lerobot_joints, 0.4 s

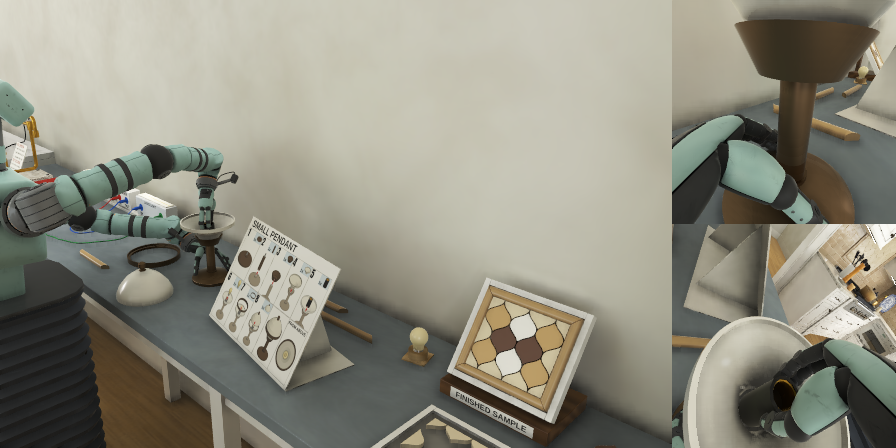R joints 108 27 -116 48 -110 140 -62, 539 -179 174, 1 -1 -100, -76 -66 0, 30, tips 9 18 104, 19 60 105, 3 62 105. L joints 59 1 -43 44 101 -41 9, 537 -179 27, -33 -69 -64, -86 50 -9, 81, tips 15 9 102, 18 -89 104, 4 -90 105. Torso joints 283. Base. Camera -429 -1727 845, 65 67 -35, 72 -70 0
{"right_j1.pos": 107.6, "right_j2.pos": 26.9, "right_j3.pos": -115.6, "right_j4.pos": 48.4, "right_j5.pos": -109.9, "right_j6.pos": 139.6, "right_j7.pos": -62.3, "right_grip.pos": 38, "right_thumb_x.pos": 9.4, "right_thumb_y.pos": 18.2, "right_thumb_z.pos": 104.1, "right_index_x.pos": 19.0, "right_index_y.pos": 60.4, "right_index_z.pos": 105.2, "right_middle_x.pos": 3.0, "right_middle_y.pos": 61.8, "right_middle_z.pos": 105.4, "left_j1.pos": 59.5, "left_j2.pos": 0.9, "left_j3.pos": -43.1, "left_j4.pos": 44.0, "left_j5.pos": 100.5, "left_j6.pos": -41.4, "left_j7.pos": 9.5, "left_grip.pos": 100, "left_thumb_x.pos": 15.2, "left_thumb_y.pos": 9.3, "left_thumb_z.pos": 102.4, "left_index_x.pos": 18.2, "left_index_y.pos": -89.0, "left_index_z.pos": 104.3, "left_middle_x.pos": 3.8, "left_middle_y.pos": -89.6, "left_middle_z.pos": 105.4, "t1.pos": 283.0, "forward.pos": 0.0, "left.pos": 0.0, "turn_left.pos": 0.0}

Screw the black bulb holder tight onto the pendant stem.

{"right_j1.pos": 106.1, "right_j2.pos": 25.1, "right_j3.pos": -116.8, "right_j4.pos": 41.2, "right_j5.pos": -107.9, "right_j6.pos": 144.9, "right_j7.pos": -60.5, "right_grip.pos": 12, "right_thumb_x.pos": 22.8, "right_thumb_y.pos": 44.7, "right_thumb_z.pos": 95.2, "right_index_x.pos": 17.1, "right_index_y.pos": 43.5, "right_index_z.pos": 100.2, "right_middle_x.pos": 3.0, "right_middle_y.pos": 51.2, "right_middle_z.pos": 101.7, "left_j1.pos": 59.4, "left_j2.pos": 0.7, "left_j3.pos": -43.2, "left_j4.pos": 43.2, "left_j5.pos": 100.5, "left_j6.pos": -41.5, "left_j7.pos": 9.3, "left_grip.pos": 89, "left_thumb_x.pos": 10.1, "left_thumb_y.pos": 5.7, "left_thumb_z.pos": 102.8, "left_index_x.pos": 18.2, "left_index_y.pos": -89.1, "left_index_z.pos": 104.6, "left_middle_x.pos": -2.2, "left_middle_y.pos": -83.6, "left_middle_z.pos": 106.4, "t1.pos": 282.6, "forward.pos": 0.0, "left.pos": 0.2, "turn_left.pos": 0.0}
